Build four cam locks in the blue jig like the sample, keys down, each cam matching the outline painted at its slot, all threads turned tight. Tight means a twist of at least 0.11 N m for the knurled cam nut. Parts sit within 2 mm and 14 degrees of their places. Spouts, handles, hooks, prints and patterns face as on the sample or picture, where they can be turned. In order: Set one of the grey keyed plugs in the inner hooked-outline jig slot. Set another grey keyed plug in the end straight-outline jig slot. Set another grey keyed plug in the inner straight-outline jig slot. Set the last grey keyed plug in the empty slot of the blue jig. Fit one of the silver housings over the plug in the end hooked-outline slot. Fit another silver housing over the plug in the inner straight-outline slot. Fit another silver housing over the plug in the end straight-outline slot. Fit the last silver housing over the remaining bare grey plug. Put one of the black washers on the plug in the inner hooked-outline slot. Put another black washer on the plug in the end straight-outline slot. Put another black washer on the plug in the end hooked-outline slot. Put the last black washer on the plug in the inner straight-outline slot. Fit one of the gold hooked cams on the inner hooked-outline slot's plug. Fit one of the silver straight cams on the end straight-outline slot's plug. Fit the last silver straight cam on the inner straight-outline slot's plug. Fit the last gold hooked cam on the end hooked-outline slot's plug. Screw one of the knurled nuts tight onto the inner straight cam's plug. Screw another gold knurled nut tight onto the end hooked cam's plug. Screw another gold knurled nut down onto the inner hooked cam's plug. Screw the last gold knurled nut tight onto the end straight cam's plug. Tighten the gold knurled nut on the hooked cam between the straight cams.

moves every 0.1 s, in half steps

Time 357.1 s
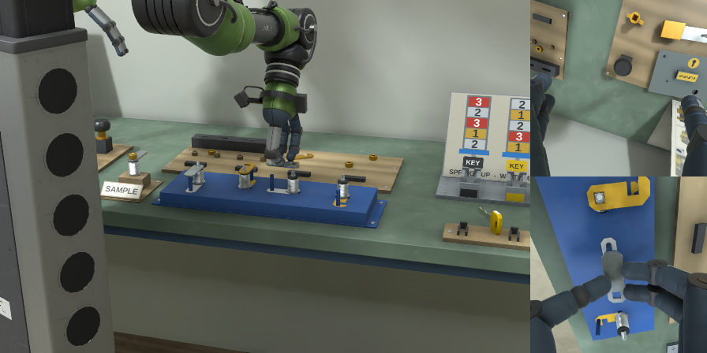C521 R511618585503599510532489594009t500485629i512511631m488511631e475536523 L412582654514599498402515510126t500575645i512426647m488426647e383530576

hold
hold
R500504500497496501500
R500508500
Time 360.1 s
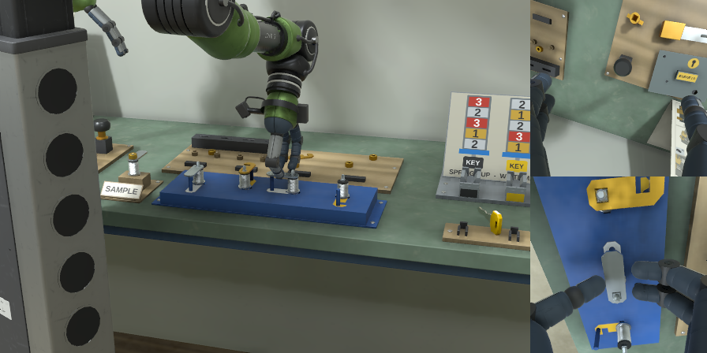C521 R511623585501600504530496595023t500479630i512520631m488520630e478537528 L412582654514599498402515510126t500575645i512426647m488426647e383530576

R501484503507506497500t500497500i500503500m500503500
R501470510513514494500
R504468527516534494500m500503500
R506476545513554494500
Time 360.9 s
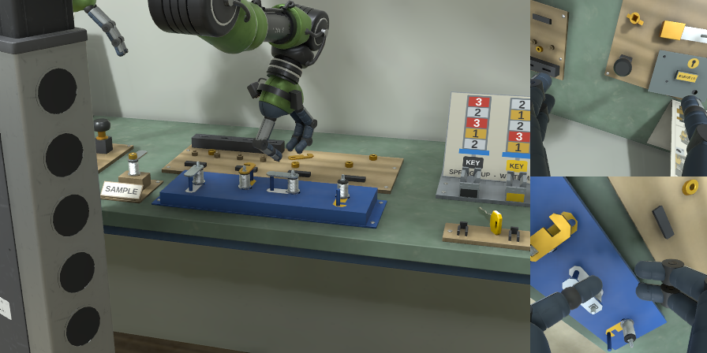C521 R513619598509599508574487566029t500476630i512523631m488523631e480538532 L412582654514599499402515510126t500575645i512426647m488426647e382530576

R514506579497594505500
R513506578498594506500
R511506577498594506500
R512506575500594507500
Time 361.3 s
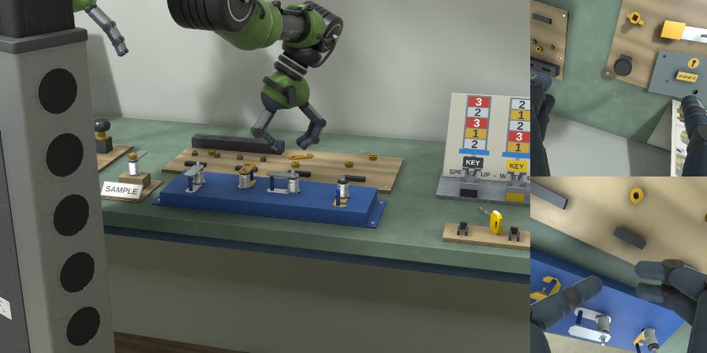C521 R515620609510600503595490529029t500476630i512523631m488523631e485538541 L412582654514599498402515510126t500575645i512426647m488426647e383530576

R514506577500596507500
R514506577500596507500
R513506578501594506500
R513506578503594507500
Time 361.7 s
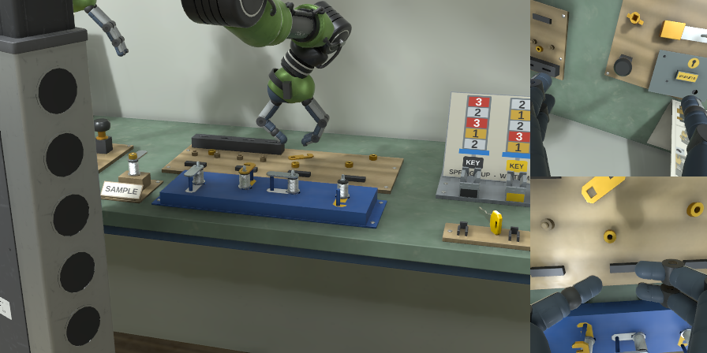C521 R517621623506600498596494473029t500476630i512523631m488523631e489537548 L412582654514599498402515510126t500575645i512426647m488426647e382530576

R512506575504594505500
R512506575504594505500
R512508575505594503500
R510510574507590504500
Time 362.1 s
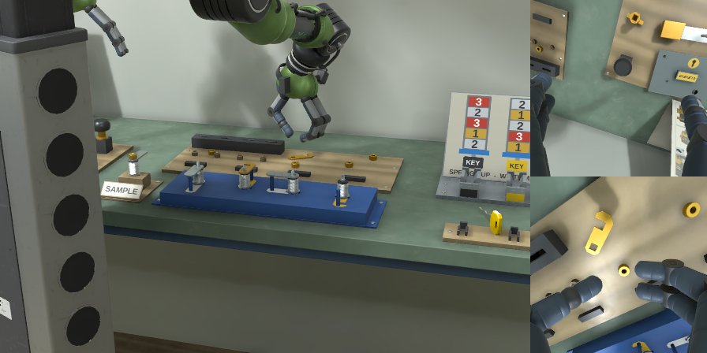C521 R519623635502600497571496430029t500476630i512523631m488523631e491537552 L412582654514599498402515510126t500575645i512426647m488426647e382530576

R509524559507574504500
R507532543508556503500
R503530524
R501518510503516499500
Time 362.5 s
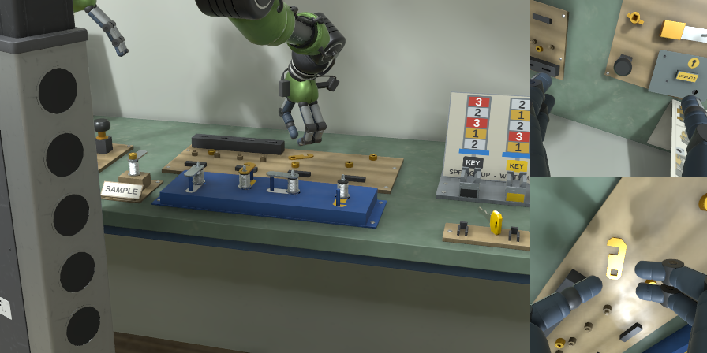C521 R520627642500600500548500412029t500476630i512523631m488523631e493536556 L412582654514599498402515510126t500575645i512426647m488426647e382530576

hold
hold
hold
hold
R500504500
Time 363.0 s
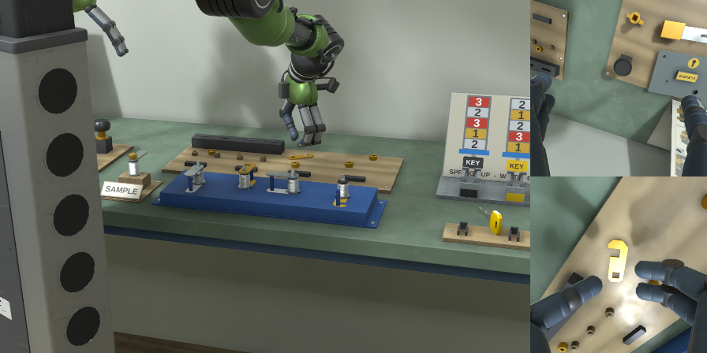C521 R520628642500600500546500411029t500476630i512523631m488523631e493536556 L412582654514599498402515510126t500575645i512426647m488426647e383530576

R500512500502502501500
R500526500
R500538500
R498538499
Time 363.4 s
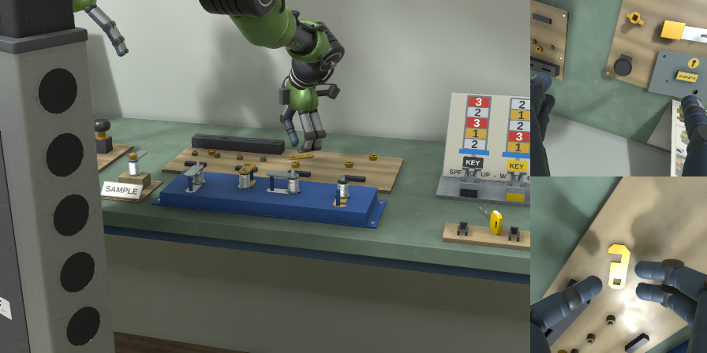C521 R520632642500600500545500411029t500476630i512523631m488523631e494535558 L412582654514599498402515510126t500575645i512426647m488426647e383530576

R498532499
R498522499
R498516499
hold
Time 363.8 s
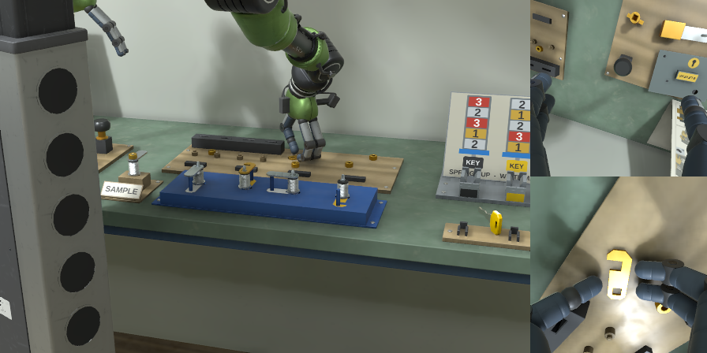C521 R520635642500600500545501411029t500477629i512523631m488523631e495535561 L412582654514599498402515510126t500575645i512426647m488426647e383530576

hold
R499502497t500499500
Rt500504500i500495499m500496500
Rm500495500
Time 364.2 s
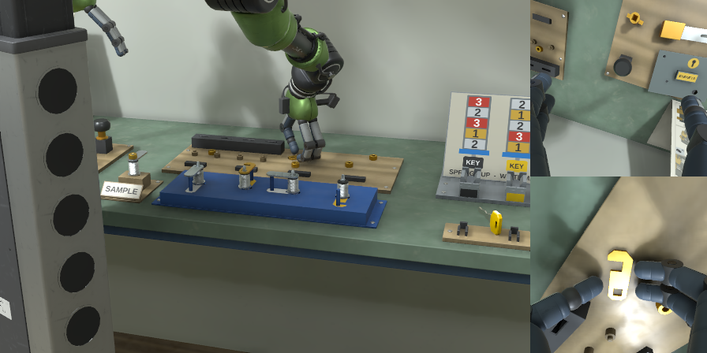C521 R520636643500600501545501411026t500478629i512521631m488522631e495535561 L412582654514599498402515510126t500575645i512426647m488426647e383530576

Ri500495500m500495500
Rt500504501i500495500m500495500
Rt500504501i500495500m500495500
Rt500504501i500495500m500495500
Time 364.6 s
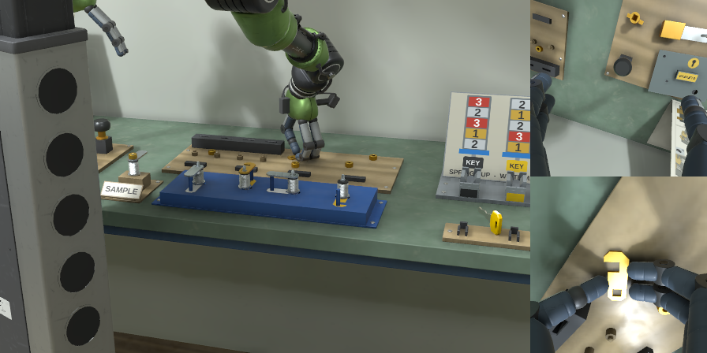C521 R520636643500600501545501411015t500483629i512515631m488516631e495535561 L412582654514599498402515510126t500575645i512426647m488426647e383530576

Rt500505500i500495500m500495500
Rt500505500i500495500m500495500
Rt500499500i500500499m500495500
Rt500501499i500498499m500499499
Rt500503498i500497498m500497498
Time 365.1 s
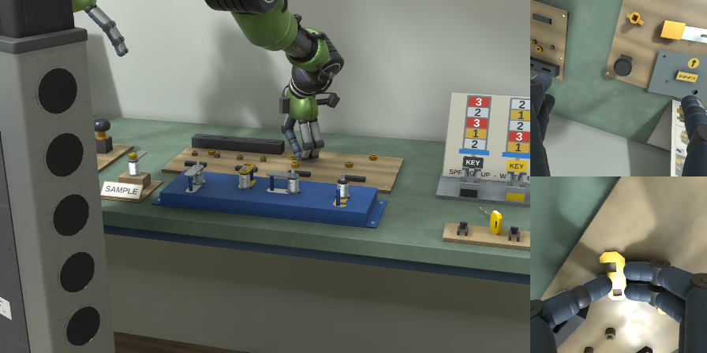C521 R520635642500600501545501411010t500486629i512513631m488512631e495535561 L412582654514599498402515510126t500575645i512426647m488426647e383530576

Rt500506497i500495498m500496497
Rt500506497
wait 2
R499488494498496499500
R499474490498490499500
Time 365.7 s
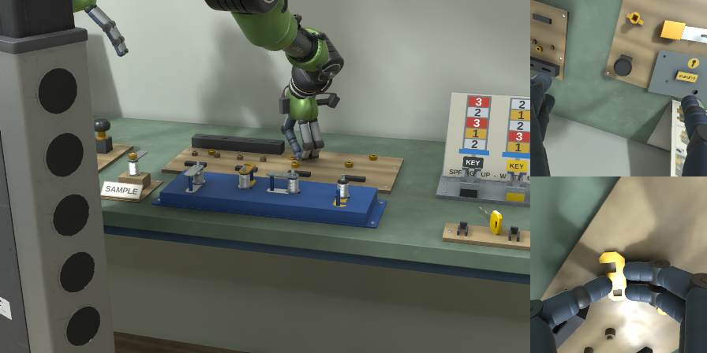C521 R520635642500600500546501411009t500486628i512512630m488512631e495535561 L412582654514599498402515510126t500575645i512426647m488426647e383530576

R502462482497472498500
R506458470497452498500
R507464457497432498500
R510472446497418498500
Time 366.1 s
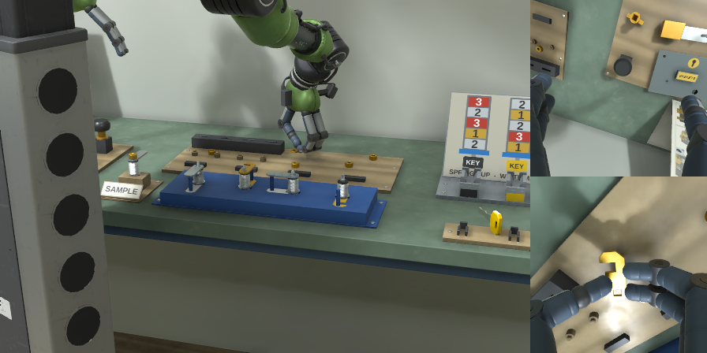C521 R521630639501600499563499422009t500486628i512512630m488512631e494536558 L412582654514599498402515510126t500575645i512426647m488426647e383530576

R510480442497408498500
R511482440498404496500
R511484440498404496500
R511484440498404496500
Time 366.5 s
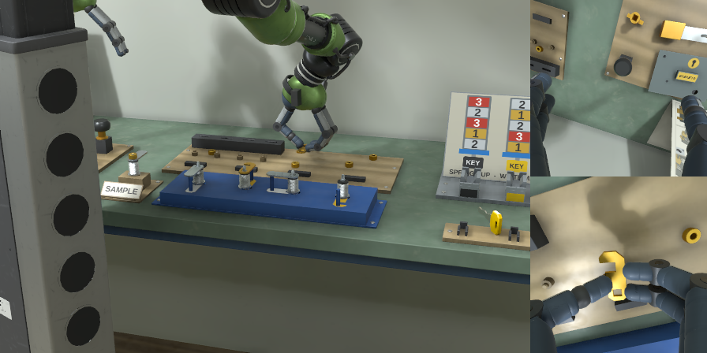C521 R523627630504600499592496461009t500486628i512512630m488512631e495536557 L412582654514599498402515510126t500575645i512426647m488426647e383530576

R510486439498404496500
R510486439498402496500
R510486439499402497500
R511484440499402497500
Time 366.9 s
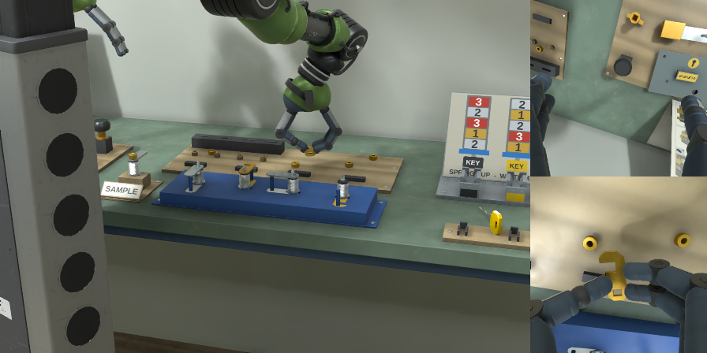C521 R525625621507600502599493512009t500486628i512512630m488512631e495536555 L412582654514599498402515510126t500575645i512426647m488426647e383530576

R510484439499404497500
R510484439501404496500
R510486439501404496500
R510486439502402497500
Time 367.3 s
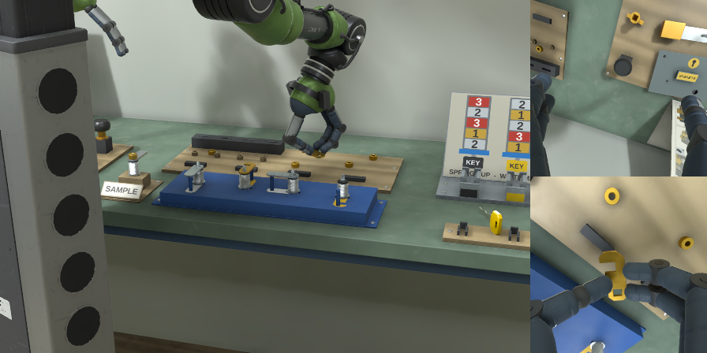C521 R527623612507600506580491560009t500486628i512512630m488512631e492537551 L412582654514599498402515510126t500575645i512426647m488426647e383530576

R510486439501402498500
R510486439501402498500
R510486439498402499500i500495497
R510484439496402499500
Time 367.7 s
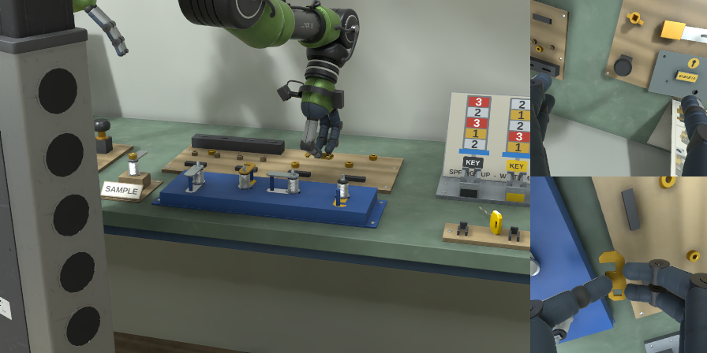C521 R529621604504599510545489589009t500486628i512512630m488512631e488538545 L412582654514599498402515510126t500575645i512426647m488426647e383530576

R510484439494402498500
R510486439494402498500
R509486436494402498500
R511486437494402498500
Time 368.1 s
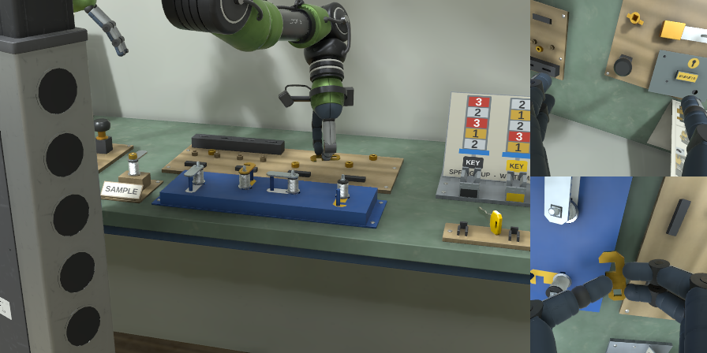C521 R530619594499600508488492599009t500486629i512512630m488512630e483538537 L412582654514599498402515510126t500575645i512426647m488426647e383530576

R511484437494404498500
R511484437493404496500
R511484437493404496500
R511486437494402494500
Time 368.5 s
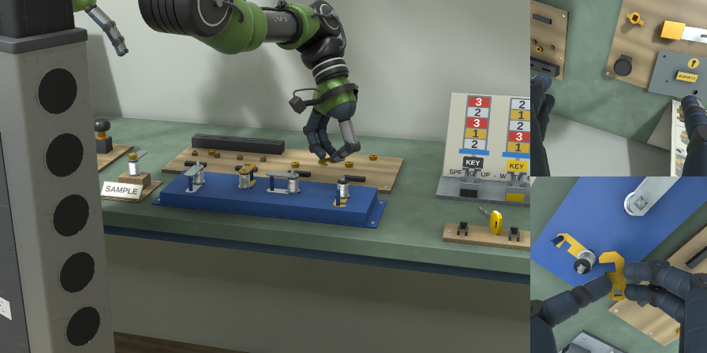C521 R532617584497600504441495581009t500486629i512512630m488512630e476537528 L412582654514599498402515510126t500575645i512426647m488426647e383530576

R511488440496402495500
R510494442496406495500
R509508451497422493500
R506520463497442493500
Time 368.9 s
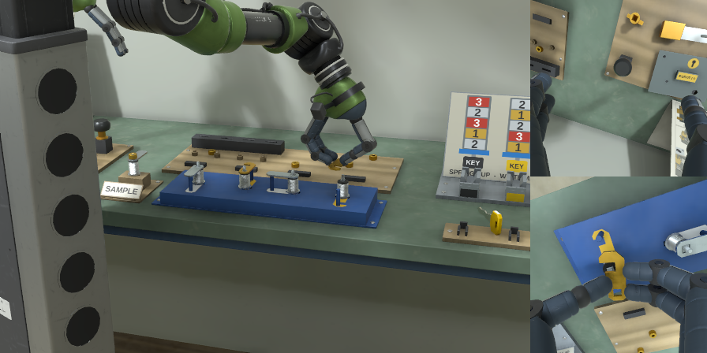C521 R534616575498600501410497543009t500486629i512512630m488512630e467534518 L412582654514599498402515510126t500575645i512426647m488426647e383530576

R503522478499464494500
hold
hold
hold
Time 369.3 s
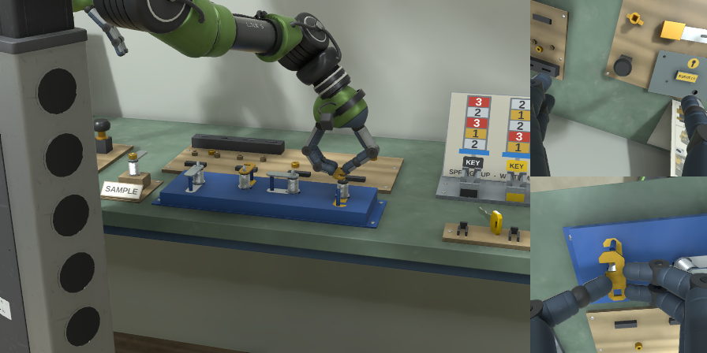C521 R534618573500600500404500528009t500486629i512512630m488512630e464533516 L412582654514599499402515510126t500575645i512426647m488426647e383530576

hold
hold
R500502500500502500500
R502506501500504500500
R502510501
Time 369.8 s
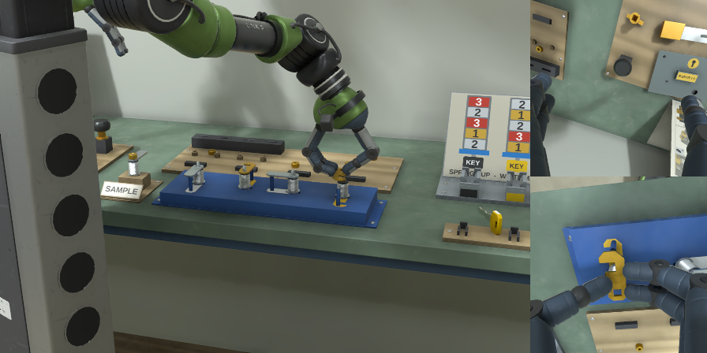C521 R535619573500600500404500529009t500486629i512512630m488512630e464533517 L412582654514599499402515510126t500575645i512426647m488426647e383530576

R502512501
R500514500
R500516500i500494497m500496499
R498514499
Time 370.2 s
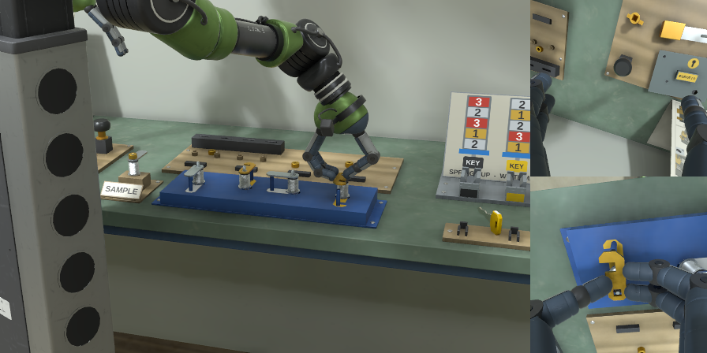C521 R535621573500600500404500530009t500486629i512512630m488512631e465534517 L412582654514599499402515510126t500575645i512426647m488426647e383530576

R498512499
R498510499
R500508500
hold
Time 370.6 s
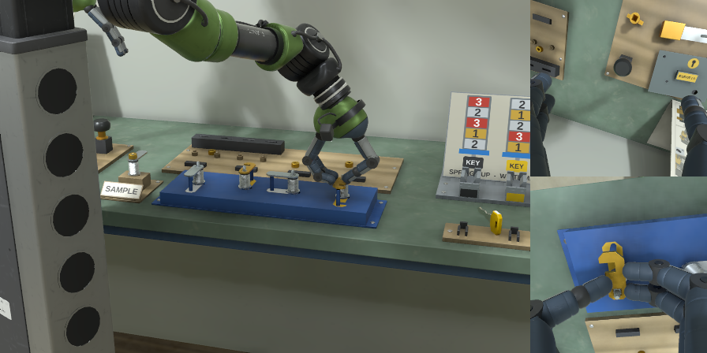C521 R535623573500600500404500530009t500486629i512512630m488512631e465534518 L412582654514599499402515510126t500575645i512426647m488426647e383530576

hold
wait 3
Rt500503498i500497498m500498499
Rt500500501i500499500m500499500
Rt500498500i500502500m500502500
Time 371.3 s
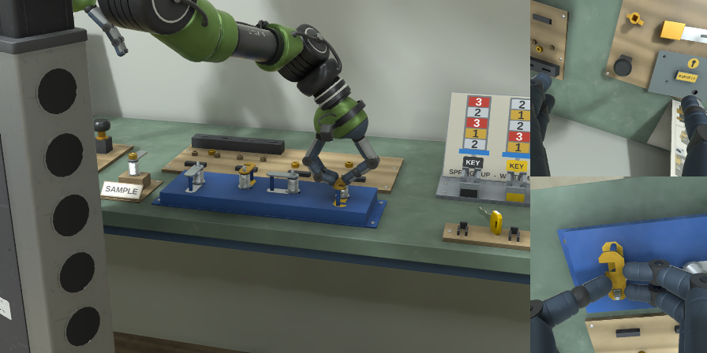C521 R535623573500600500404500530009t500485629i512512630m488512631e465534518 L412582654514599499402515510126t500575645i512426647m488426647e383530576

Rt500497500i500503500m500503500
Rt500495500i500505500m500505500
Rt500493500i500508500m500509500
R500500500t500495500
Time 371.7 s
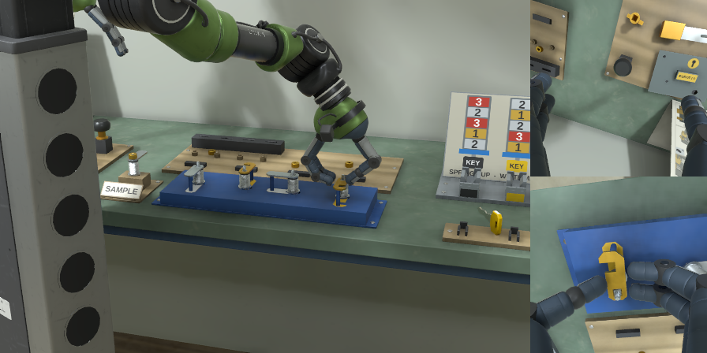C521 R535623573500600500404500530021t500480629i512518630m488518631e465534518 L412582654514599499402515510126t500575645i512426647m488426647e383530576

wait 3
Rm500500499
Rt500499500
hold
Rt500500501
hold
hold
R499480502
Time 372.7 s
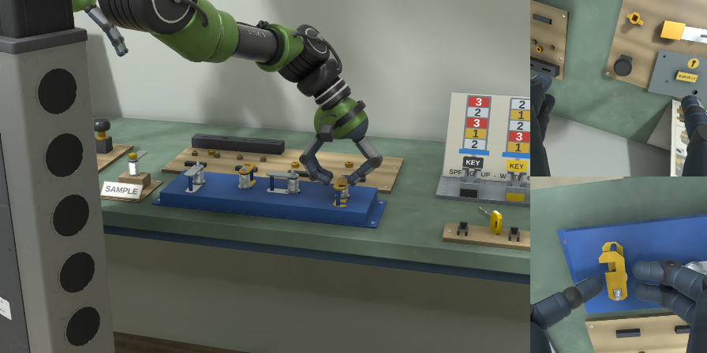C521 R535623573500600500404500530027t500478630i512521630m488522630e465534518 L412582654514599499402515510126t500575645i512426647m488426647e383530576

R496462509t500503498i500498499m500498499
R486456539500496500500t500504500i500497500m500497500
R478464572500494500500t500502499i500499500m500499500
R469484604500490500500t500504499i500497500m500498500
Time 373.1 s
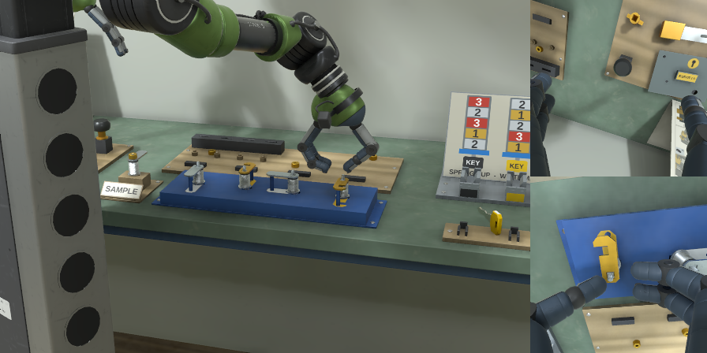C521 R533618577500600500404500528022t500481629i512519630m488520630e467534517 L412582654514599499402515510126t500575645i512426647m488426647e383530576

R464502625500488500500t500501500i500500501m500500501
R459514636500488500500t500503499i500498499m500498499
R456520641500488500500t500499501i500499500m500498500
R456522641502488501500t500501500
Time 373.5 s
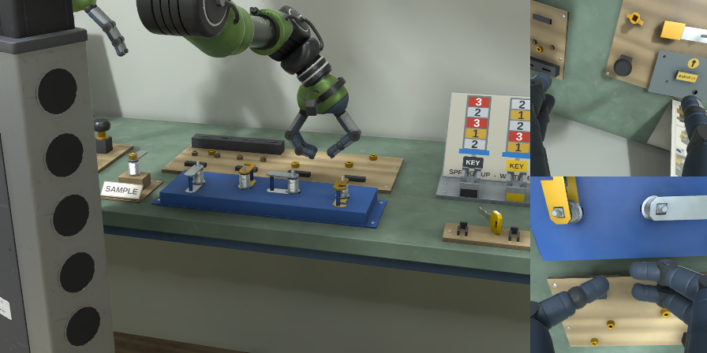C521 R528619597501600500403501522018t500483628i512518630m488518630e478537525 L412582654514599499402515510126t500575645i512426647m488426647e382530576

R456522641502488501500t500499501m500499501
R454522640502488501500
R458526635502488501500
R465534609499490502500
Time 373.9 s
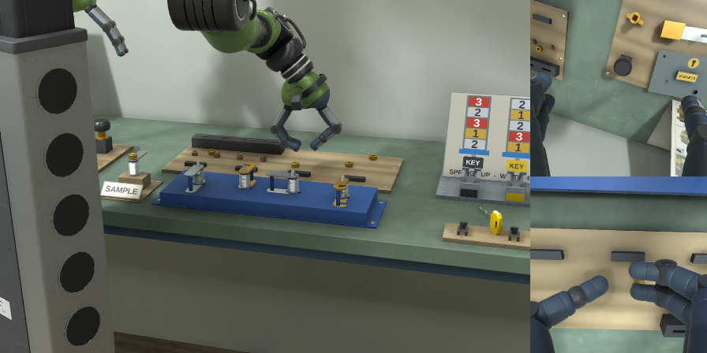C521 R521623619501600500401501516018t500482629i512517630m488518631e485538542 L412582654514599499402515510126t500575645i512426647m488426647e382530576

R475542577499492502500
R485534540
R492520519502498501500
R497508505
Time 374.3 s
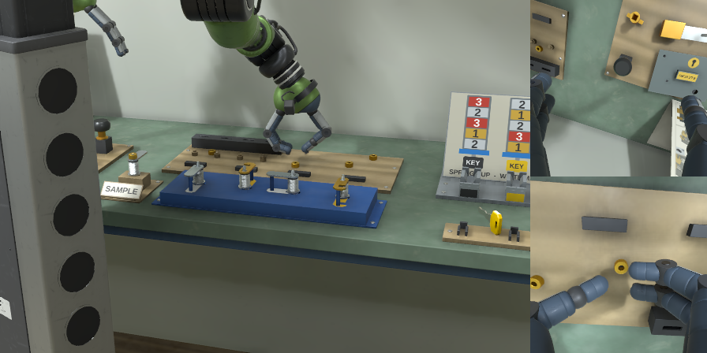C521 R518628629500600499401500513018t500482629i512517630m488518631e486537554 L412582654514599498402515510126t500575645i512426647m488426647e382530576

hold
hold
hold
R499504497
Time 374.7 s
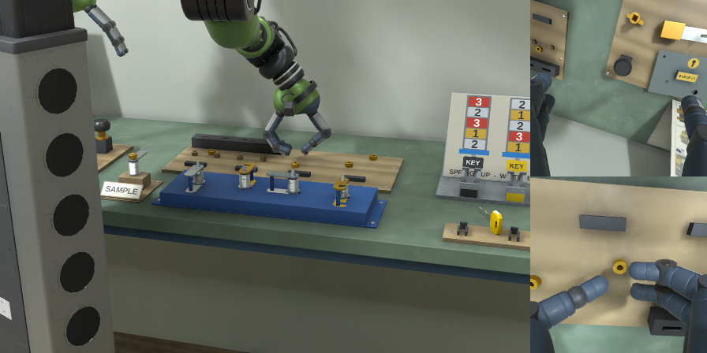C521 R518629629500600500401500513018t500482629i512517630m488518631e486537554 L412582654514599498402515510126t500575645i512426647m488426647e383530576

R501512496
R501522496
R501530496
R499530497
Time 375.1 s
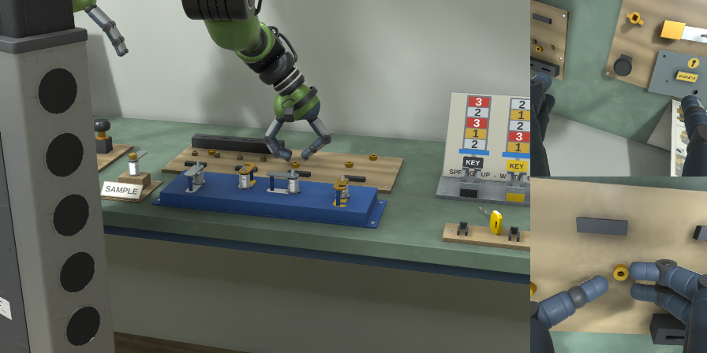C521 R518632628500600500401500513018t500482629i512517630m488518631e487537555 L412582654514599498402515510126t500575645i512426647m488426647e383530576

R499526497
R500518500
R499514497
hold
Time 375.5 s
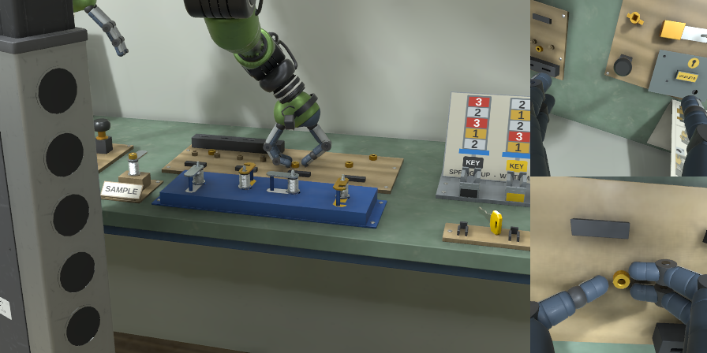C521 R518635628500600500401500513018t500482629i512517630m488518631e487536557 L412582654514599498402515510126t500575645i512426647m488426647e383530576

R499504497
hold
Rt500504501i500496501m500495500
hold
Rt500504500i500495500m500495499
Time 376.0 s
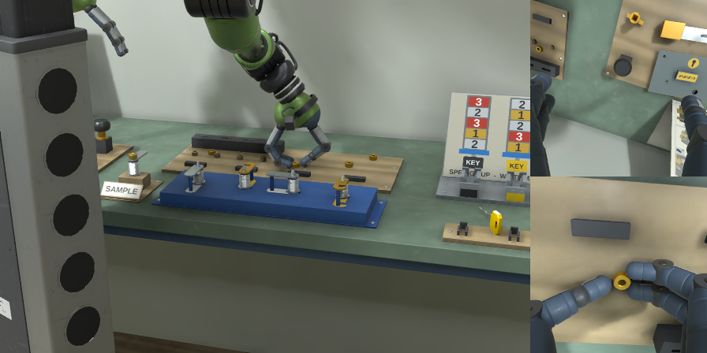C521 R518636628500600500401500513013t500485629i512515631m488515631e487536557 L412582654514599498402515510126t500575645i512426647m488426647e383530576

Rt500505500i500495500m500495500
Rt500505500i500495500m500495500
Rt500499500i500495500m500500501
Rt500501499i500499499m500499499
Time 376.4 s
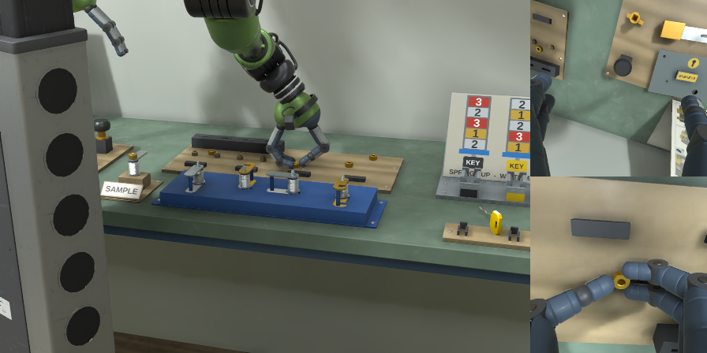C521 R518635628500600500401500513007t500487629i512511632m488512631e487536557 L412582654514599498402515510126t500575645i512426647m488426647e383530576

Rt500503498i500498498m500498498
hold
Ri500498498m500497498
hold
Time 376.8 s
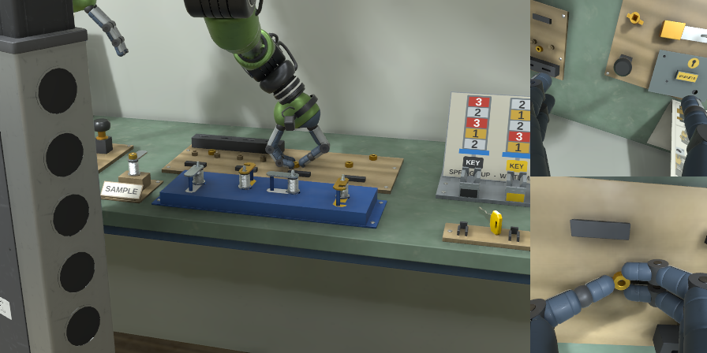C521 R518636628500600500401500513007t500488629i512511631m488512631e487536557 L412582654514599498402515510126t500575645i512426647m488426647e383530576

hold
R499486494500498500500
R499470487502494501500
R497454464501480503500
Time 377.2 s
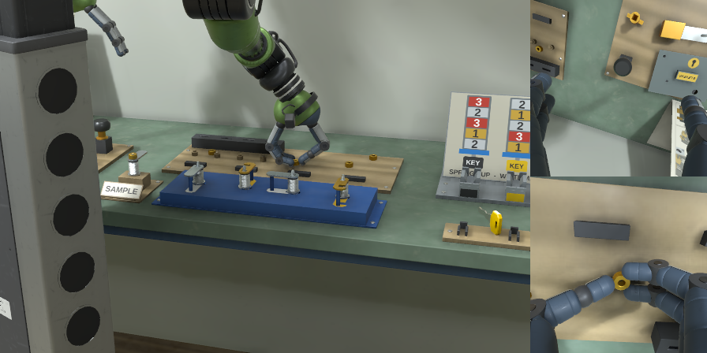C521 R518634628499600500401499511007t500488629i512512630m488512630e487536556 L412582654514599498402515510126t500575645i512426647m488426647e383530576

R496446435501464503500
R494442402501448503500
R493442377499434504500
R493442363499426504500
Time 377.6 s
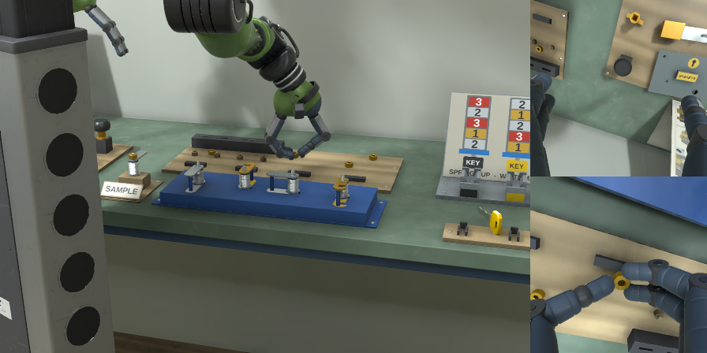C521 R517625613497600499401497484007t500488629i512512630m488512630e483538536 L412582654515599498402515510126t500575645i512426647m488426647e383530576

R495444357499422504500
R493446356499420504500
R491452362499422504500
R494474387499436502500
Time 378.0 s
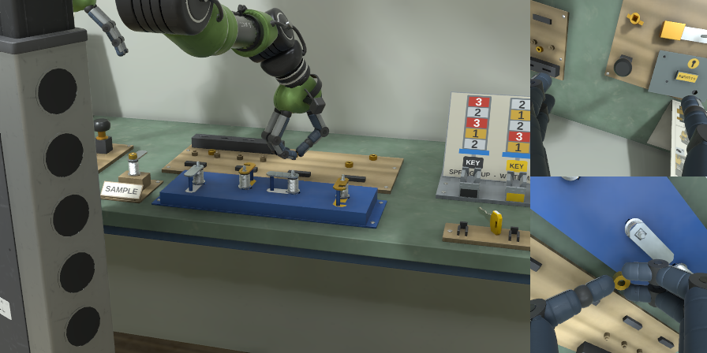C521 R516617591494600497416493446007t500488629i512512630m488512630e472533511 L412582654514599498402515510126t500575645i512426647m488426647e383530576

R495500417500452500500
R499512451
hold
R501506491500494500500
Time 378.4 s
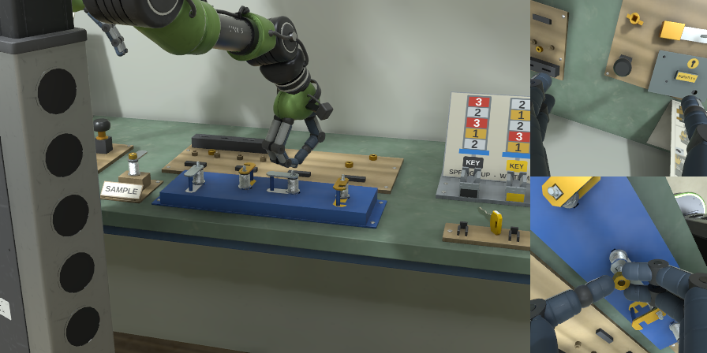C521 R515618583495600496426494433007t500488629i512512630m488512630e463530506 L412582654515599499402515510126t500575645i512426647m488426647e383530576

hold
hold
hold
hold
R500504500498500499500
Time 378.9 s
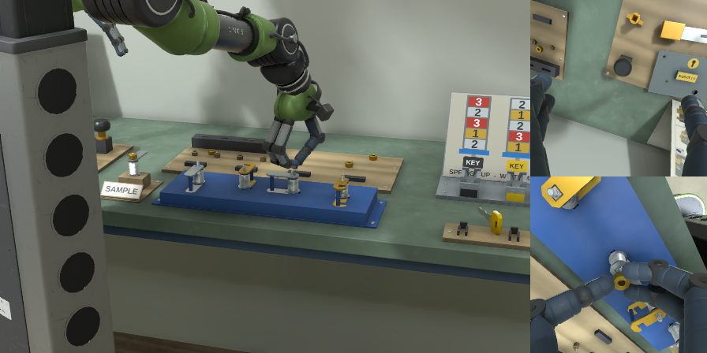C521 R516619583495600496427494432007t500488629i512512630m488512630e463529506 L412582654514599499402515510126t500575645i512426647m488426647e382530576

R500508500
R500512500
R500512500
R498512499
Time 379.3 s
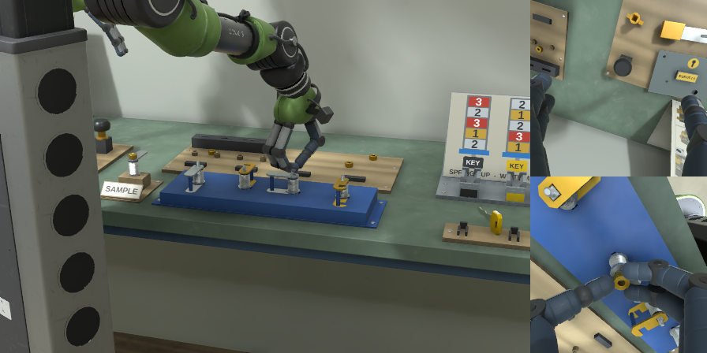C521 R516620583495600495427493432007t500488629i512512630m488512630e463530506 L412582654514599499402515510126t500575645i512426647m488426647e383530576

R498510499
R498510499
R500508500
hold
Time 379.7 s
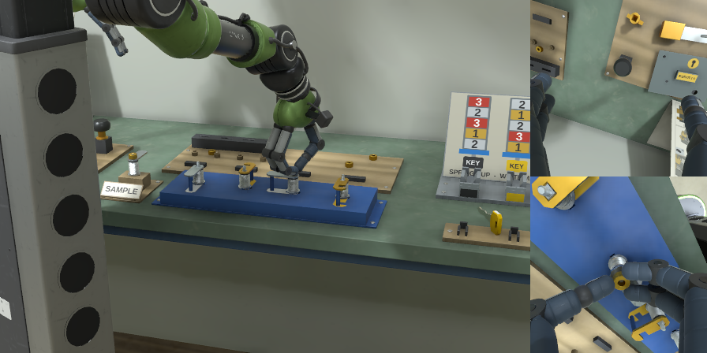C521 R515622583495600495427493432007t500488629i512512630m488512630e464530506 L412582654514599499402515510126t500575645i512426647m488426647e383530576

hold
hold
R500500500
hold
hold
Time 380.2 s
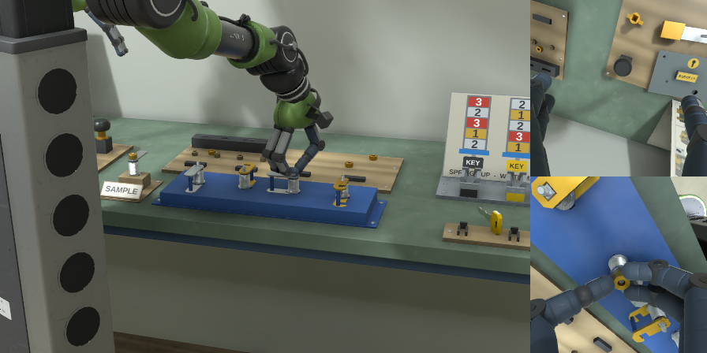C521 R515622583495600495427493432007t500488629i512512630m488512630e464530507 L412582654514599499402515510126t500575645i512426647m488426647e383530576

R498500499499526502500t500504498i500496498m500495498
R499500497499556502500t500505498i500495498m500495497
R499500497499592502500
R502500497498616499500
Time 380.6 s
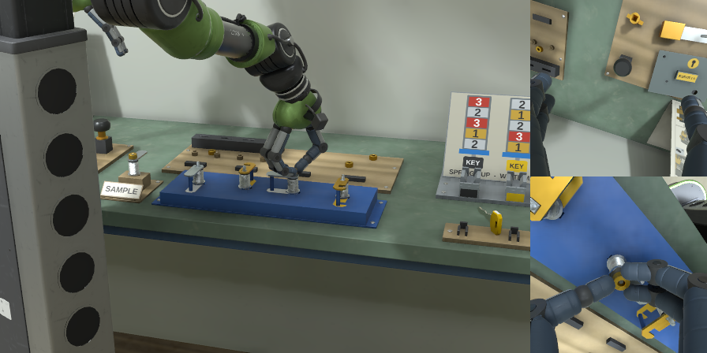C521 R515622583493600496414492450006t500488629i512511630m488512630e466531507 L412582654515599499402515510126t500575645i512426647m488426647e383530576

R504500498499634497500
R503500499501646496500
R501500498501652496500
R501500498499656497500
